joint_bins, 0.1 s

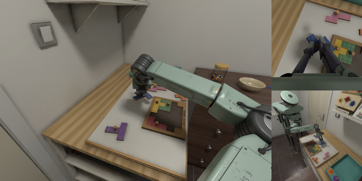R joints 57 105 -77 111 -100 76 56, 808 12 904, 57 2 -82, 4 -100 0, 14. Torso joints 533. Base. Camera 245 6 1282, 83 5 -55, 6 -100 0

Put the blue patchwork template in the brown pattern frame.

144 120 135 135 139 124 97 0 128 128 128 128
